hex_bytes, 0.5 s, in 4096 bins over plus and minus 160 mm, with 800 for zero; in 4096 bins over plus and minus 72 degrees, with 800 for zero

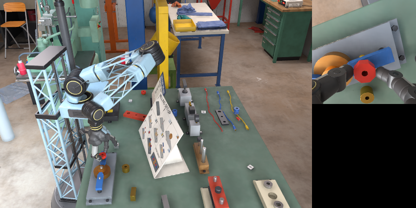R -307 1005 1121, 2 100 5, 35 -5 94, 36, tips 0 -30 176, 30 94 176, 0 30 179, -30 95 176. Base. Camera 1103, -1 53 85, 100 2 0

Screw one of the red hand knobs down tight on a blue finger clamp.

8047FD80D7FE84B34DADD80079B8058008D97898008538058008D378A800800800
